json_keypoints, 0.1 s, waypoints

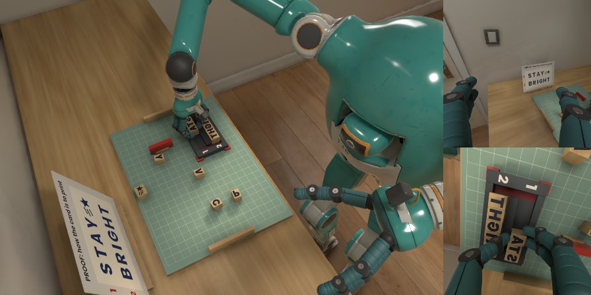R 358 -398 44, -5 -2 -100, 100 3 -5, 21, tips 0 -20 146, 12 17 146, -12 19 147. L 519 135 382, 77 -54 -35, -58 -82 0, 126, tips 0 75 145, 12 -74 147, -12 -74 147. Base. Camera 759 251 904, -38 -49 -78, -75 66 -5
{"right": {"points": [363.9, -395.9, 163.5, 337.7, -398.9, 44.6, 378.7, -397.6, 42.6], "thumb": [0.0, -19.8, 145.8], "index": [11.5, 17.5, 146.4], "middle": [-11.5, 19.3, 146.7]}, "left": {"points": [427.0, 200.3, 423.8, 477.0, 75.8, 382.3, 561.2, 195.2, 382.3], "thumb": [0.0, 75.2, 145.4], "index": [11.5, -74.1, 146.5], "middle": [-11.5, -74.1, 146.5]}, "base": [0.0, 0.0, 0.000]}

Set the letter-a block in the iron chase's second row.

{"right": {"points": [365.1, -396.8, 165.5, 335.7, -399.7, 46.8, 383.2, -398.2, 44.5], "thumb": [0.0, -23.8, 145.8], "index": [11.5, 21.5, 146.4], "middle": [-11.5, 23.3, 146.8]}, "left": {"points": [427.0, 200.1, 424.9, 477.0, 75.6, 383.1, 561.1, 195.1, 383.1]}, "base": [-0.5, 0.2, 0.000]}
